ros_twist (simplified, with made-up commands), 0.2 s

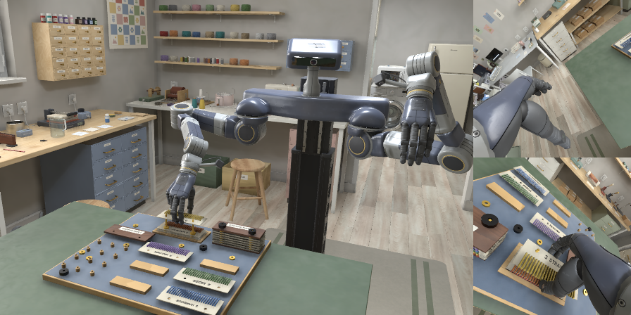R 417 -316 906, 0 0 -100, 100 0 0, 54, tips 16 12 124, 24 82 126, 6 81 125, -10 43 57, -22 41 52. L 443 322 1212, 0 0 -100, -100 0 0, 96, tips 15 12 123, 21 -106 124, 4 -106 125, -13 -107 122, -28 -104 102. Base. Camera 1509 271 1482, -90 -34 -29, -36 93 3

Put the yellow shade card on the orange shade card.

right_twist: {linear: {x: -0.001, y: 0.005, z: -0.001}, angular: {x: 0.00, y: 0.00, z: 0.00}}
right_gripper: {position: 0.039}
right_thumb: {thumb_x: 0.000, thumb_y: 0.000, thumb_z: 0.000}
right_index: {index_x: 0.000, index_y: 0.000, index_z: 0.000}
right_middle: {middle_x: 0.000, middle_y: 0.000, middle_z: 0.000}
right_ring: {ring_x: 0.000, ring_y: 0.000, ring_z: 0.000}
right_little: {little_x: 0.000, little_y: 0.000, little_z: 0.000}
left_twist: {linear: {x: 0.000, y: 0.000, z: 0.000}, angular: {x: 0.00, y: 0.00, z: 0.00}}
left_gripper: {position: 0.096}
left_thumb: {thumb_x: 0.000, thumb_y: 0.000, thumb_z: 0.000}
left_index: {index_x: 0.000, index_y: 0.000, index_z: 0.000}
left_middle: {middle_x: 0.000, middle_y: 0.000, middle_z: 0.000}
left_ring: {ring_x: 0.000, ring_y: 0.000, ring_z: 0.000}
left_little: {little_x: 0.000, little_y: 0.000, little_z: 0.000}
cmd_vel: {linear: {x: 0.000, y: 0.000}, angular: {z: 0.00}}
